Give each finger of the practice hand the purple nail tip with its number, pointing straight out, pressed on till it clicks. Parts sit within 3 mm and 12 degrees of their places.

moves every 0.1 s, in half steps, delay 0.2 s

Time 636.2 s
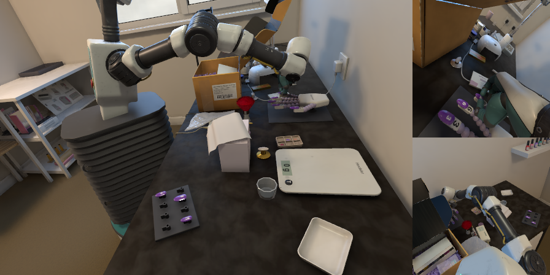C533 R565598467498600503507497600001t518535605i519557607m507544566r490542558l478541553e494524431

hold
R496508502
R496508502
hold
Rt500505498i500499502
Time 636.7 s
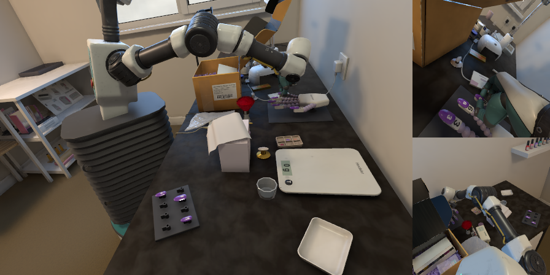C533 R565599467498600503507497600000t518534607i519554605m507544566r490542559l479540554e494524431

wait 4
R496506504
R496504504t500505497i499500502
hold
R497502506
hold
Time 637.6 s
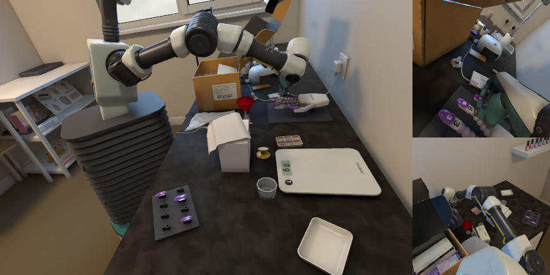C533 R565599467498600503507497600000t518534607i519554605m507544567r490542559l479540554e494524431

hold
hold
R497502506494500501500
R497502506488500503500
R497500506484502504500
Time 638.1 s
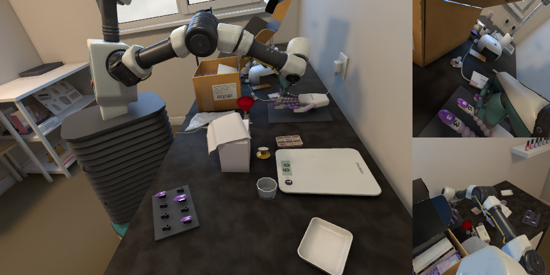C533 R565599467498600503507497600001t518534606i519554606m507544567r490542559l479540554e494524431

R497500506484502504500
R497500506486502502500
R497502506488500501500
Rt500505497
R496502504
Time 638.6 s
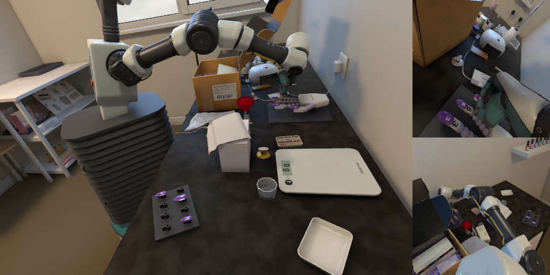C533 R565598467496600491508509599001t518534606i519555607m507544567r490542559l479540554e495522435

Ri500499500
hold
hold
R496504502496502502500t500502501i501496498
R496506502494500503500
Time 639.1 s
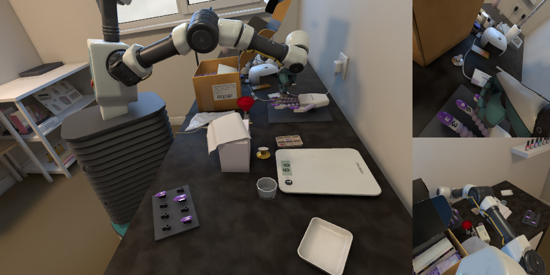C533 R565598467495599489508511599000t518536604i519555608m507544567r490542559l479540554e495522436

R496506502494500501500
R496508502494500501500
Rt500503500
R496510502494500503500
hold
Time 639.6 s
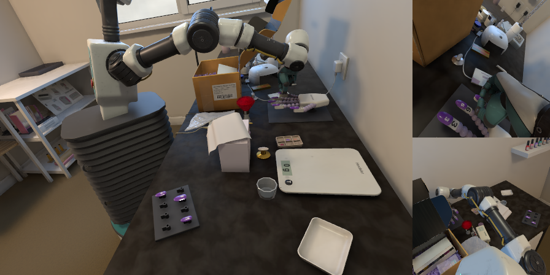C533 R565598467494599486508515599000t518536604i519554607m507544567r490542559l479540554e495523437

hold
hold
hold
R494510503500502500500
R494512505
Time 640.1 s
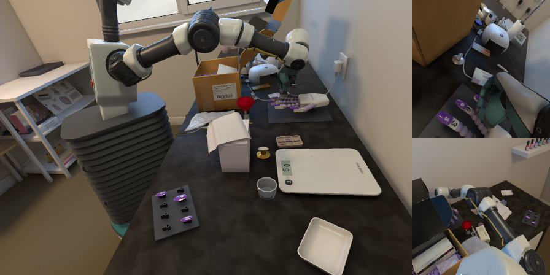C533 R565598467494599484508517598000t518536604i519554607m507544567r490542559l479540554e496523438

R494512505500502500500
R494514505498502500500
hold
hold
hold
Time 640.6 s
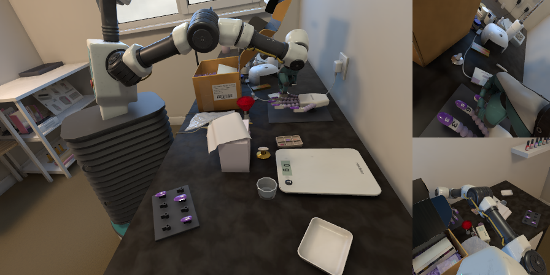C533 R565598467494599484510516598000t518536604i519554607m507544567r490542559l479540554e495523437

hold
R494512505500502500500
R494514505498502496500
R494516505497502494500
R492516505497502494500
R494516503
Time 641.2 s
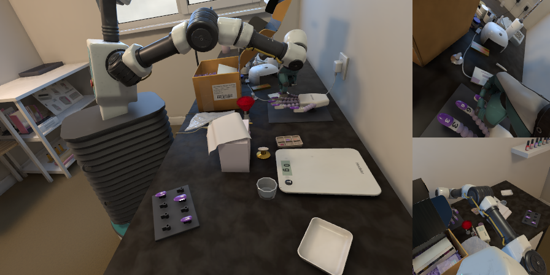C533 R565599467496599484512517598000t518536604i519554607m507544567r490542559l479540554e495522437

R494516503
R494516503498500500500
hold
hold
R494516503502500500500
